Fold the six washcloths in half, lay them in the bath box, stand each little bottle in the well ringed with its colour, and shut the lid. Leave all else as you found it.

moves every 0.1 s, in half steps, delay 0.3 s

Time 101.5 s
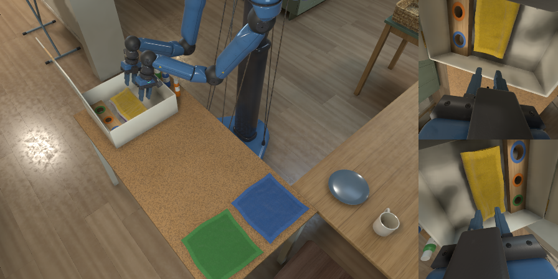C553 R389806571477596482425471441030e464784619 L412806542477596482575529560030e502773549

R564502441502504494500 L561502439501504496500
R567502441501504496500 L563502440502504494500
R567502444503504497500 L563502440502504494500
R569500445503502497500 L563502440503504497500
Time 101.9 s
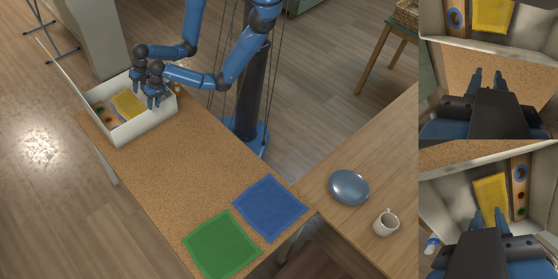C553 R404806555480597486422476443030e466784615 L426806526480597486578525557030e511778543

R569500445502502494500 L564502441503504497500
R569502445502504494500 L564504441502504494500
R569506445504506493500 L561506442504506493500
R569512448505508491500 L559512442505508491500
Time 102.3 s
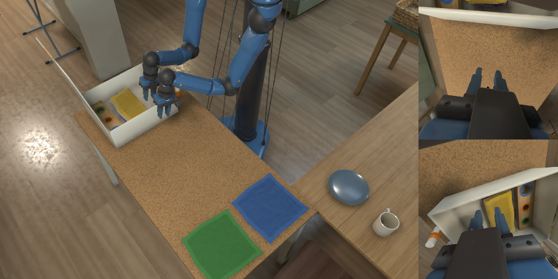C553 R419806542482598488420479445030e469784610 L440807513482598489581521555030e520782539

R569518448505510491500 L557520444505510491500
R569528451503510490500 L559528445503510490500
R568532452503510490500 L558532446503508490500
R565536456505508491500 L553536448505508491500
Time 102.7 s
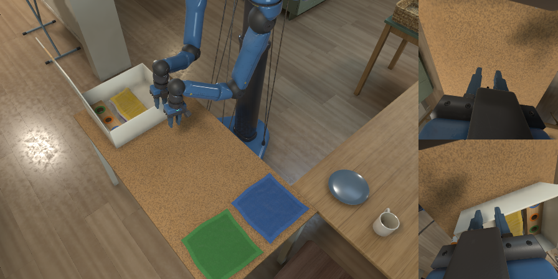C553 R435809530487599493416485449030e471782603 L454809500487599493584515551030e526783536

R564538454505508491500 L553540448505510491500
R558538455503508490500 L549538450503510490500
R550534458502508491500 L543534455502508491500
R540528468502506494500 L533530463502504494500
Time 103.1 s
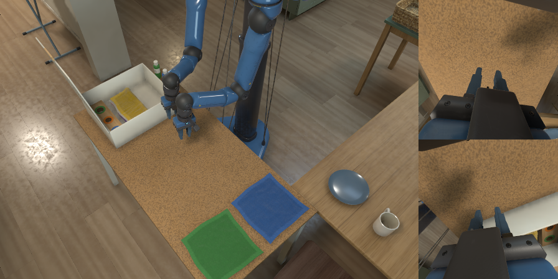C553 R448815521493600497412492454030e473780597 L465815489493600497588508546030e531784533

R530524476501504496500 L525524474501502496500
R518516484500502497500 L516514484500502497500
L507506495
hold
